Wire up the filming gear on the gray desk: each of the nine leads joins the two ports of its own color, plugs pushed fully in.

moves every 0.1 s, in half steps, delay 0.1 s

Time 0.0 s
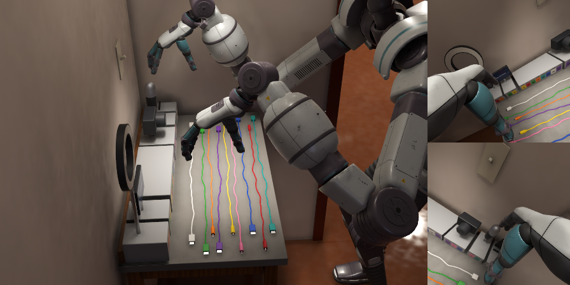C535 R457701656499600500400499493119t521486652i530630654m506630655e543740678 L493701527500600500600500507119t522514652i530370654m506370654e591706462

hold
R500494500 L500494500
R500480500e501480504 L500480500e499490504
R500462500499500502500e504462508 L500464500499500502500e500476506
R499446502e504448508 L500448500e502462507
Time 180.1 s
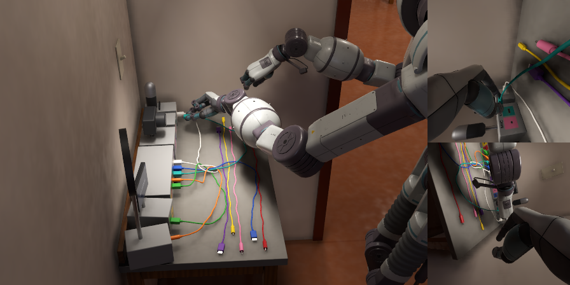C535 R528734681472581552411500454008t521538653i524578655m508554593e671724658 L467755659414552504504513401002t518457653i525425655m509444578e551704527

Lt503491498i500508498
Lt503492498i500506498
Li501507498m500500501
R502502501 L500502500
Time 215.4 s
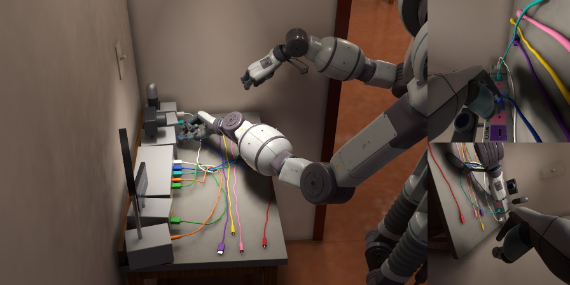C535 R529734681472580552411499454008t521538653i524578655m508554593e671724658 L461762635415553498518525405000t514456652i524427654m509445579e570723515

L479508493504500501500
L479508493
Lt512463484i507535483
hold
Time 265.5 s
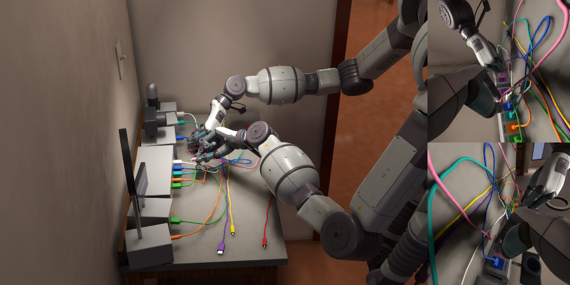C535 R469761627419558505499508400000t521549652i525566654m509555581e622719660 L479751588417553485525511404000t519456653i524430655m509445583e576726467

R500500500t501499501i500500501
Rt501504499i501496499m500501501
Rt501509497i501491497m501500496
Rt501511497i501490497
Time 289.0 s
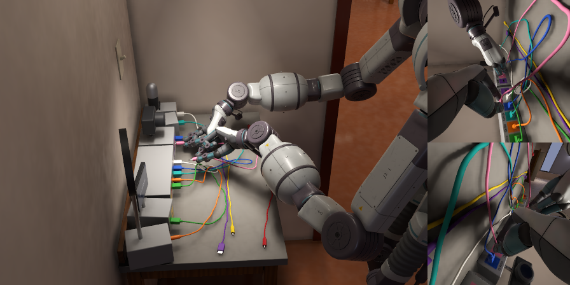C535 R466761626408539501506517402000t521547655i525567656m509554587e624722656 L479750587417553485525511404000t519456653i524430655m509445583e576726467

hold
hold
hold
hold
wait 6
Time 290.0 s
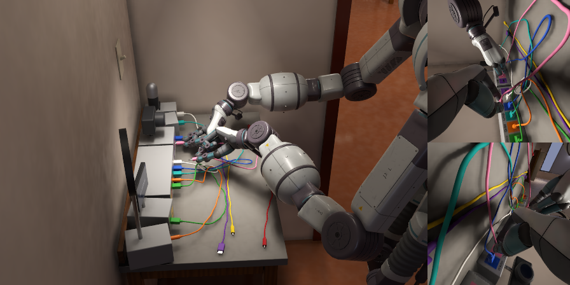C535 R466761626408539502506517402000t521547655i525567656m509554587e624722656 L479750587417553485525511404000t519456653i524430655m509445583e576726467

hold
hold
hold
hold
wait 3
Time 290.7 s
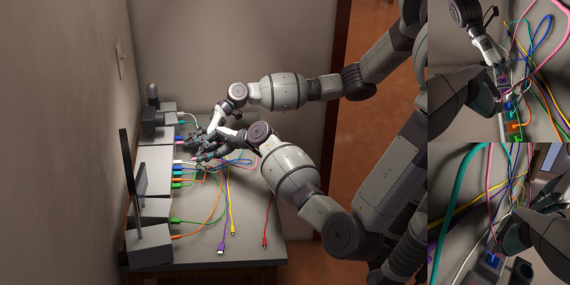C535 R466761626408539502506517402000t521546655i525567656m509554587e624722656 L479750587417553485525511404000t519456653i524430655m509445583e576726467

hold
hold
hold
hold
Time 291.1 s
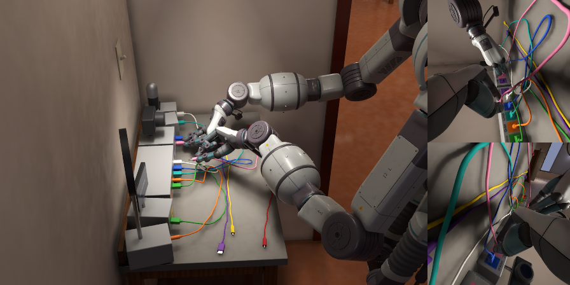C535 R466761626408539502506517402000t521546655i525567656m509554587e624722656 L479750587417553485525511404000t519456653i524430655m509445583e576726467

hold
hold
hold
hold
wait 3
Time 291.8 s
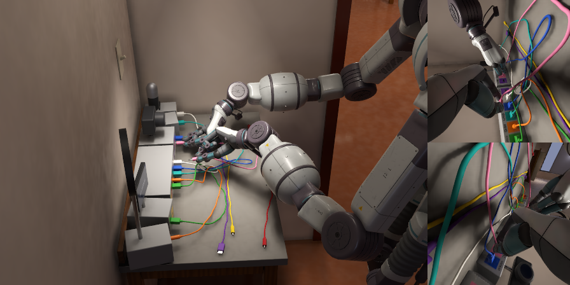C535 R466761626408539502506517402000t521546655i525567656m509554587e624722656 L479750587417553485525511404000t519456653i524430655m509445583e576726467

hold
hold
hold
hold
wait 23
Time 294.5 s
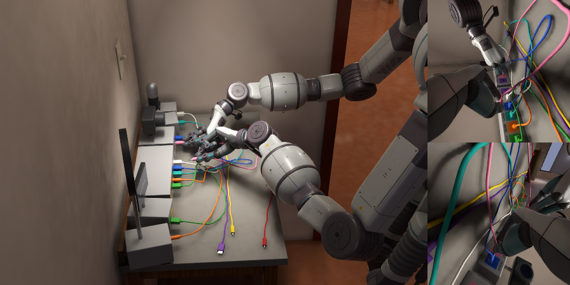C535 R466761626408539502505517402000t521546655i525567656m509554587e624722656 L479750587417553485525511404000t519456653i524430655m509445583e576726467

hold
hold
hold
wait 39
R477506499
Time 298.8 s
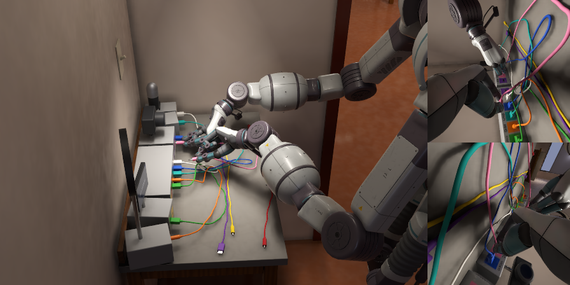C535 R466761626408539502505517402000t521546655i525567656m509554587e623722656 L479750587417553485525511404000t519456653i524430655m509445583e576726467

R475508499t501513496m500500501
R473508500
Rm500500501
R473506500m500500501
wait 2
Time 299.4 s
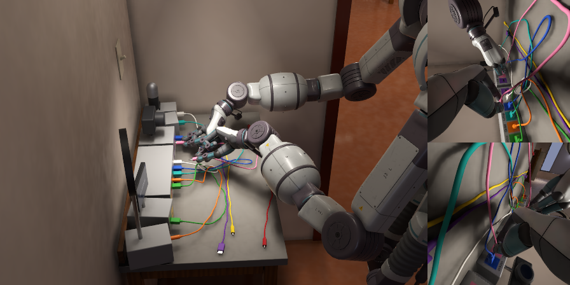C535 R466761626408539502505517402000t520545655i526566656m509554588e623722656 L479750587416553485525511404000t519456653i524430655m509445583e576726467

hold
hold
hold
hold
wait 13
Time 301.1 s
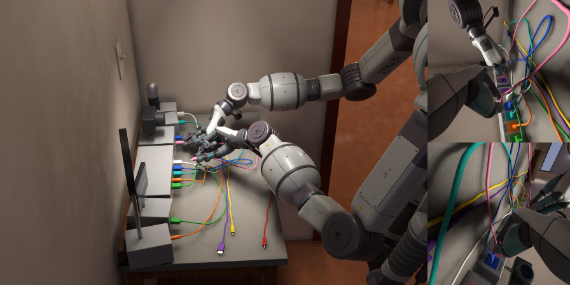C535 R466761626408539502505517402000t520545655i526566656m509554588e623722656 L479750587416553485525511404000t519456653i524430655m509445583e576726467

hold
hold
hold
hold
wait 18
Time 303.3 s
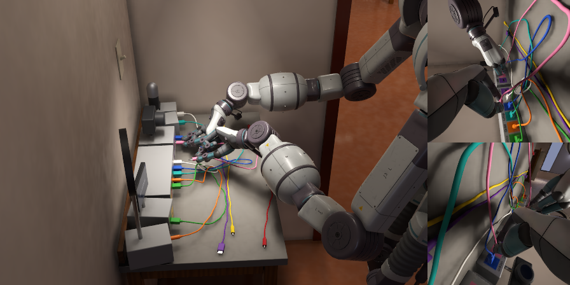C535 R465761626408539502505517402000t520545655i526566656m509554588e623722656 L479750587416553485525511404000t519456653i524430655m509445583e576726467

hold
R471506499
hold
R469506499
R467506498
R467506498
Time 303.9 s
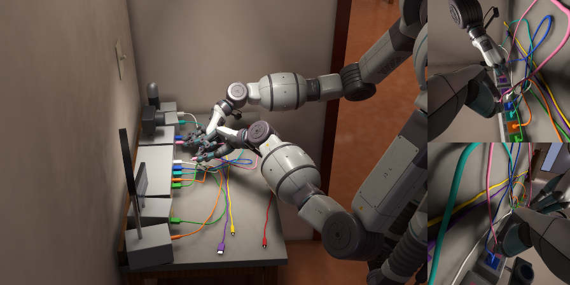C535 R465761626408539502505517402000t520545655i526566656m509554588e623722656 L480750587416553485525511404000t519456653i524430655m509445583e576726467

hold
hold
R473506500
R479504500
R485504500
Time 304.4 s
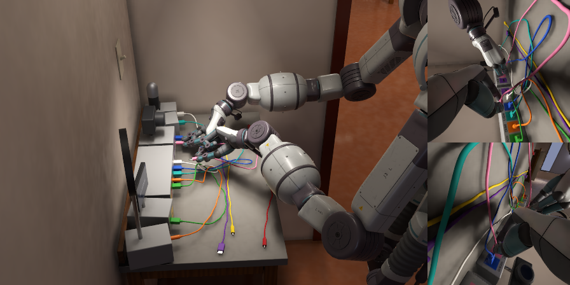C535 R465761626408539502505517402000t520545655i526566656m509554588e623722656 L479750587416553485525511404000t519456653i524430655m509445583e576726467

R489502501
R492502500
hold
Rm500500499
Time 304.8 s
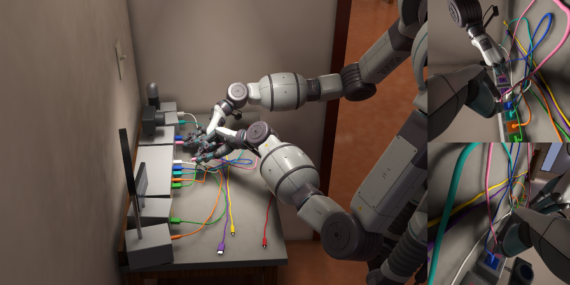C535 R466761626408539502505517402000t520545655i525566656m509554588e624722656 L479751587417553485525511404000t519456653i524430655m509445583e576726467

hold
R489504501
R485504502m500500501
R479504502
R474504502
R470504503
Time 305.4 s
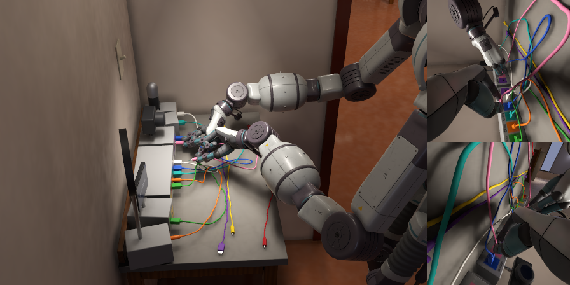C535 R465761626408539502506517402000t520545655i525567656m509554588e623722656 L479751587417553485525511404000t519456653i524430655m509445583e576726467

R466504502
R464504501
R461504503
R460504502
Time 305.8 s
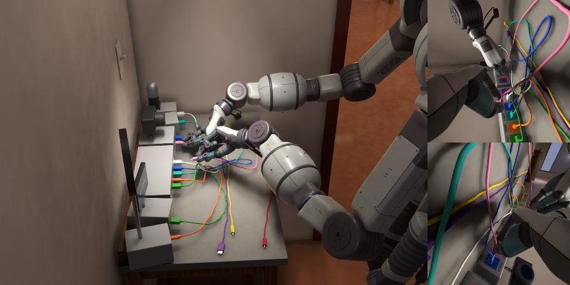C535 R465761626408539501506517402000t520545655i526567656m509554588e622722656 L480750588416553485524511404000t519456653i524430655m509445583e576726467

hold
hold
hold
hold
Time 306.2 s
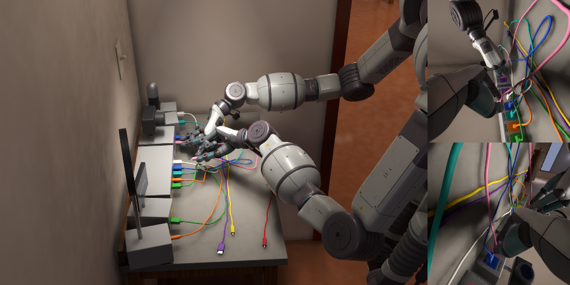C535 R461760626408538501506517402000t517548654i525566656m509554588e619721654 L479750587416553484525511404000t519456653i524430655m509445583e576726467

Rt505512497i502487496
Rt507511498i502487496
Rt507512497i502486495
Rt507512497m500500499
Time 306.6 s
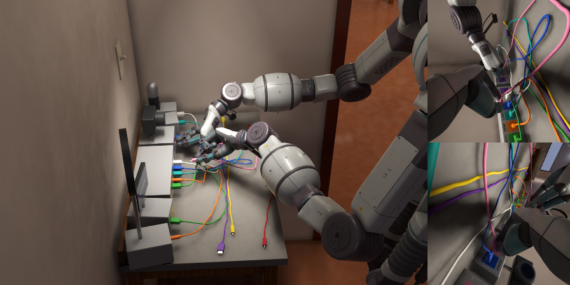C535 R460760625408538501506517402000t515553653i526564655m509554588e618721654 L479751587417553485525511404000t519456653i524430655m509445583e576726467

Rt507510497i502486495
hold
Rt508511496i502485494m500500499
Rt508512496i502484494
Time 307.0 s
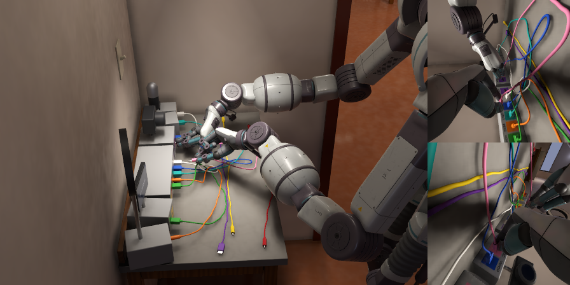C535 R460761625408538501506517402000t514555652i526563655m509554588e618722654 L479751587417553485525511404000t519456653i524430655m509445583e576726467

Rt509513496i503483493m500500499
Rt509513496i503481493
Rt510514496i504480492m500500499
Rt510515495
R500506508t509512496i503483493
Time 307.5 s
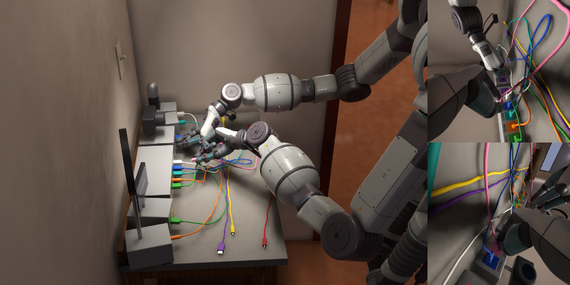C535 R460761625408538501506517402000t513556651i525564655m509554587e618722654 L479751587417553485525511404000t519456653i524430655m509445583e576726467

R505502506t509500500i501495498m500500503
R508500502t508489501i499508500
R510496501t508486502i498512500m500500506
R514496502501500498500
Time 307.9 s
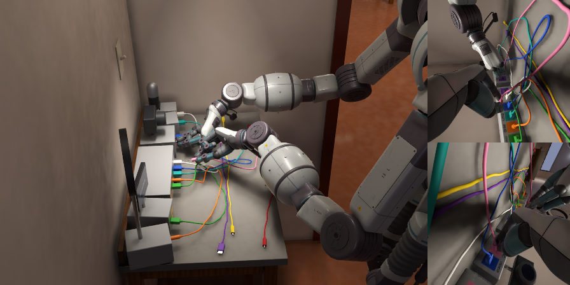C535 R461761626408539501506517402000t514553651i525564654m509554589e619722655 L479751587417553485525511404000t519456653i524430655m509445583e576726467

R515500505500502494500t506490502
R515504505499502489500t505494501
R515504505502504488500
R515504505501504490500t503499500
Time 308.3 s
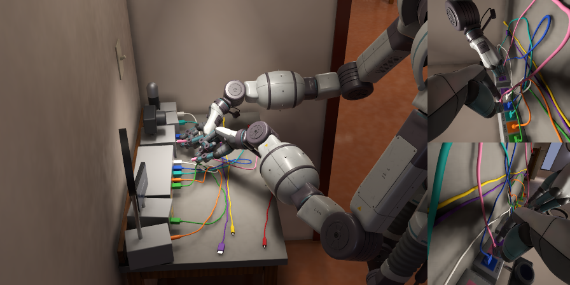C535 R464760627410543503505517402007t521538654i524575655m509554593e622720658 L479751588417553485525511404000t519456653i524430655m509445583e576726467

R512504502500502492500t502500500
R508502500500500494500t499502500
R504500501
Rt498502499
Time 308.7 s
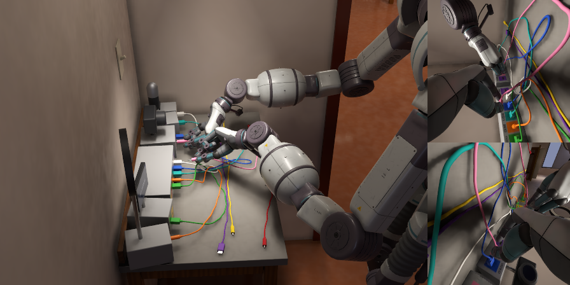C535 R467761627412548504505517402007t523538654i524575655m509554593e622720659 L479751587417553485525511404000t519456653i524430655m509445583e576726467

hold
Rt499501500
R499502502500498500500t500502500i500499500
R498502506500496500500t500506499i501494499m500500498
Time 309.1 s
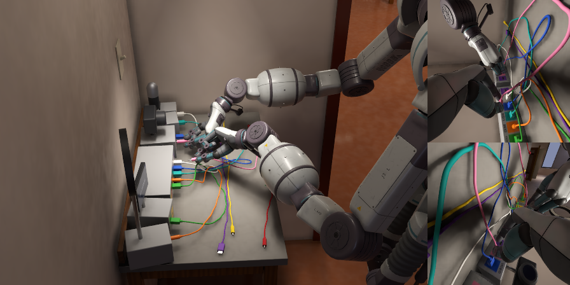C535 R467761627412548504505517402004t521540653i524575655m509554593e622720659 L479751587417553485525511404000t519456653i524430655m509445583e576726467

R497502510499494497500t499500500i500501500m499500500
R496502511499492496500t500503499i500497499m500500499
R496500507501494498500t500499501i500502501m500500501
hold
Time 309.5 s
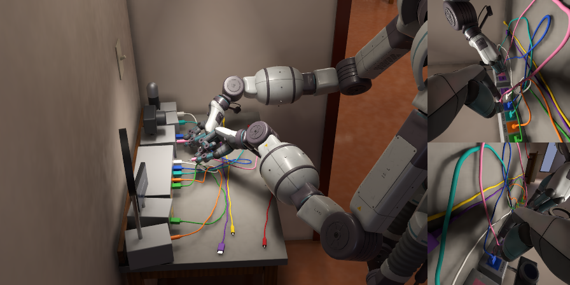C535 R466761629413549500510517402000t521543653i524573654m509554592e620718660 L479751587417553485525511404000t519456653i524430655m509445583e576726467

hold
Rt500501500i500499500
Rt500504500i500496500
Rt500506500i500494500
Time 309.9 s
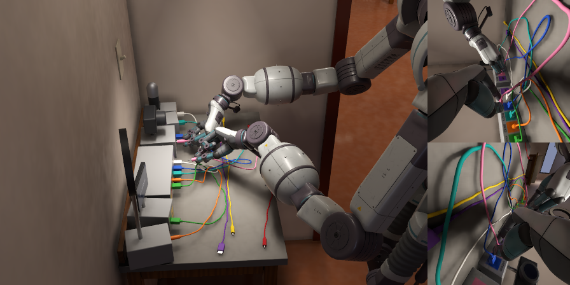C535 R466761629413549500510517402001t521543653i524574655m509554593e620718660 L479751587417553485525511404000t519456653i524430655m509445583e576726467

Rt500505500i501494500
Rt500503499i500496499
Rt500506497i501494497m500500498
Rt501506497m500500496
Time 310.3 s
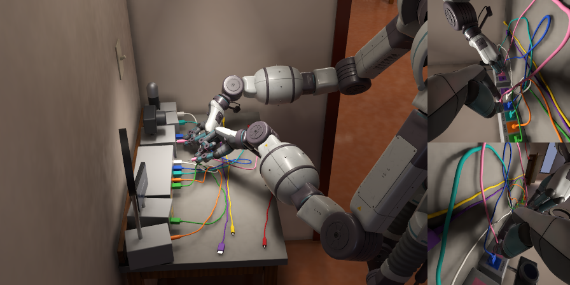C535 R466761629413549500510517402000t521546653i524570655m509554592e620718660 L479751587417553485525511404000t519456653i524430655m509445583e576726467

Rt500508498i501492498
R496500501m500500496
R494500500
R491498501
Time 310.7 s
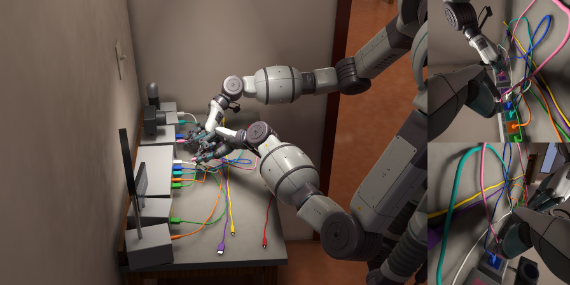C535 R466761629413549500510517402000t521547653i524569655m509555588e620718660 L479751587417553485525511404000t519456653i524430655m509445583e576726467

R489500501
hold
hold
hold
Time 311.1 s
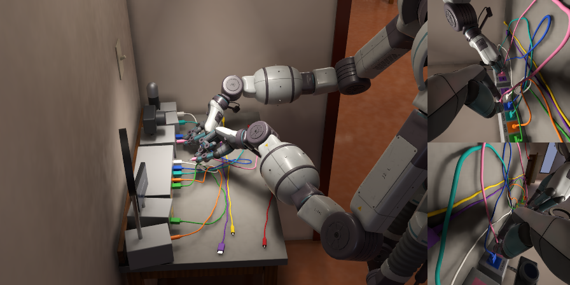C535 R466761629413549500510517402000t521547653i524569655m509555587e619718660 L479751587417553485525511404000t519456653i524430655m509445583e576726467

hold
R489500501
R485500500m500500501
R482500498
R479500500
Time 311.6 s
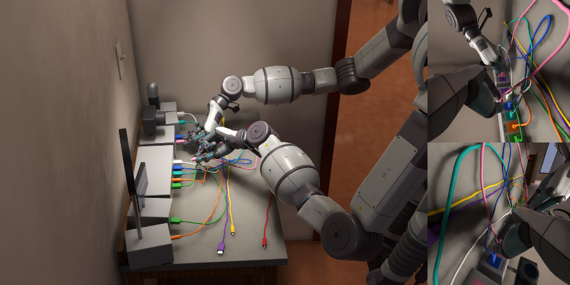C535 R466761629413550499510517402000t521547653i524570656m509555587e619718660 L479751587417553485525511404000t519456653i524430655m509445583e576726467

R479500502
hold
hold
R478500504m500500501
R474500502
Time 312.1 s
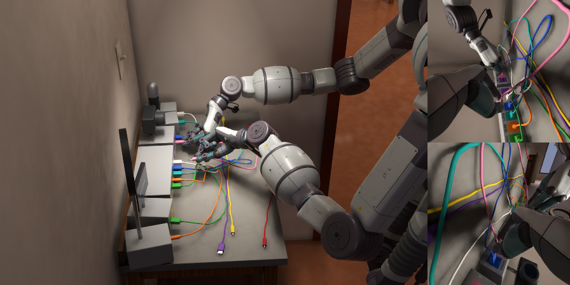C535 R465761628413550499511517402000t522547653i524570656m509555588e618718660 L479750588417553485525511404000t519456653i524430655m509445583e576726467

R470500501t500507498
R468500501
hold
R470500501
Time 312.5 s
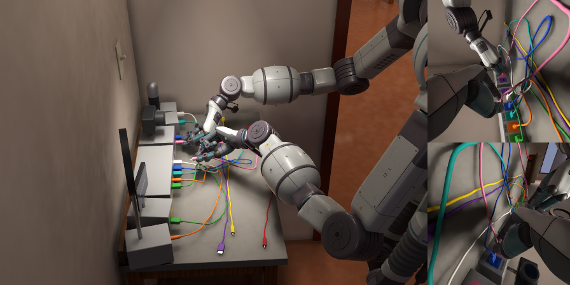C535 R464761628413550499511517402000t522547653i524570656m509555588e617718659 L479750588416553485525511404000t519456653i524430655m509445583e576726467

hold
hold
R474500502
R472500502
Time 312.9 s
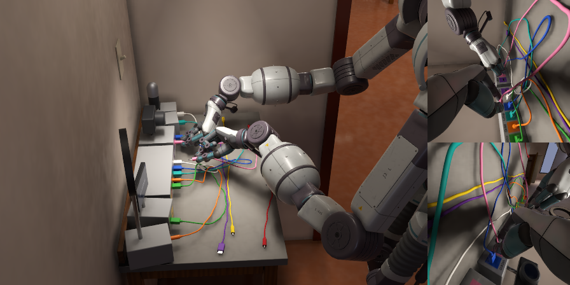C535 R464761628413550499511517402000t522547653i524571656m509555588e616718659 L479750587417553485525511404000t519456653i524430655m509445583e576726467

hold
R472500504
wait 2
R479500502t499506498i501492497m500500501
R487500502t499503499i500495498m500500502
R494500500500500500500t499498500i500500499m500500504
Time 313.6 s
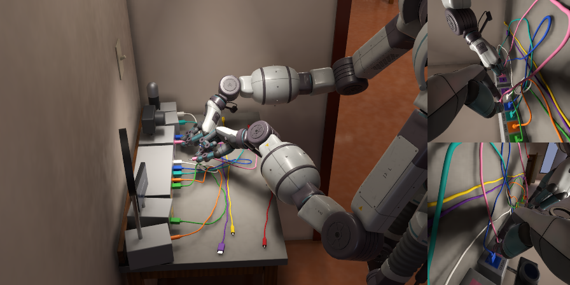C535 R464761628413550499511517402000t522547653i524571656m509554589e617718659 L479750587417553485525511404000t519456653i524430655m509445583e576726467

R501500498t499498500
R507500498t499496500i500502500
R513498500m500500501
R517492499t499496500i499503500
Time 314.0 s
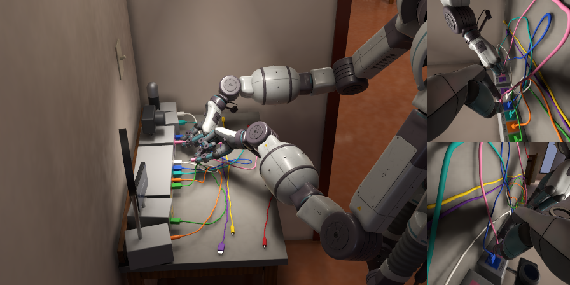C535 R464761627414550499511517402000t522544653i524572655m509554592e618718660 L478751587417553484525511404000t519456653i524430655m509445583e576726467

R519488500t500498500i500501500
R516486501i500502500
R513484500t500499500
R512476502
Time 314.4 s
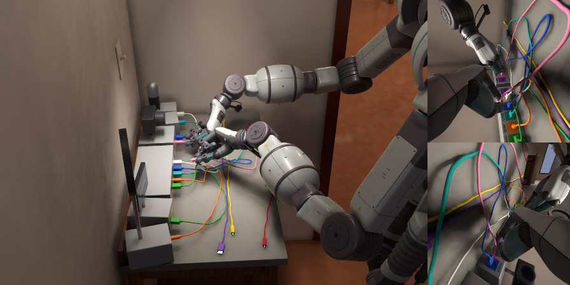C535 R469759627413550499511517402003t521541653i524575655m509554593e622718662 L479751587417553485525511404000t519456653i524430655m509445583e576726467

R518470503499502497500i500501500
R529468515499512496500t500499500
R538468525497520495500
R547470538496528492500
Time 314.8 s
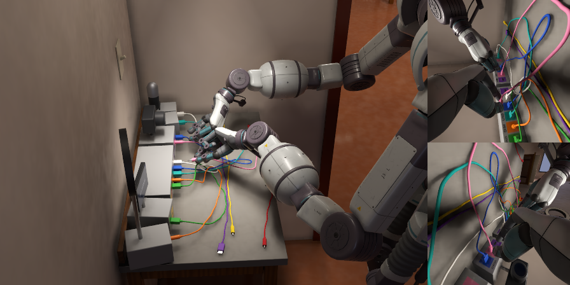C535 R472754629414552503507517402004t521540653i524576655m509554593e626716665 L479751587417553485525511404000t519456653i524430655m509445583e576726467

R549470545495534490500i499501500
R550476549495536490500
R550482547493536489500i500501500
R551486550493536489500
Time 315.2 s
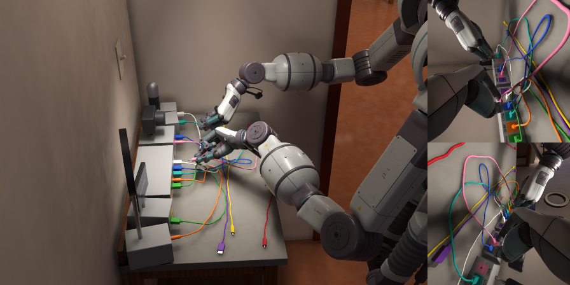C535 R483748639421558520485514402005t521540653i524576655m509554593e638715671 L479751587417553485525511404000t519456653i524430655m509445583e576726467

R551488550492536491500t500499500 L501498504
R551486552492536491500 L503496524
R551484552490536491500e548518481 L508492549
R551480552490536493500 L513490578500498500500
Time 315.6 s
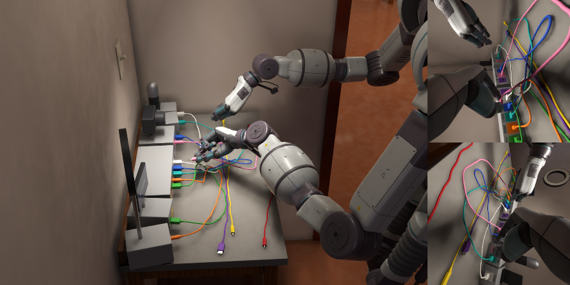C535 R495746650433565536461510408006t521539653i524577655m509554593e650716671 L479751589417553485524511404000t519456653i524430655m509445583e576727469

R551482552490538493500t500499500i499501500 L517490600
R550482554490538493500 L515488612m500500501
R550482554490536493500i500501500 L510488614e489498608
R550480554489536494500 L503492612500498500500t501493498i501507498m500500499e487490607
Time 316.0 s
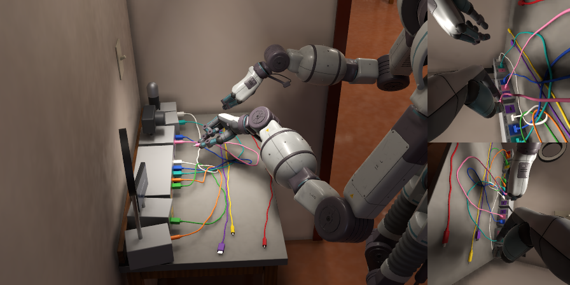C535 R507742662448572546438505422007t521538653i523577655m509554593e659720667 L482749609417553484525511404000t519456653i524430655m509445583e575729487

R550480554489536494500 L496498612t501492498i501508498m500500498
R550482554489536496500e527518469 L489508610t501491497i502509497m500500497e485476607
R550482554489536496500 L480514609t502490497i502510497m500500497e457456596
R541484542490530497500 L469520606500500500500t502489497i502510497e430432589
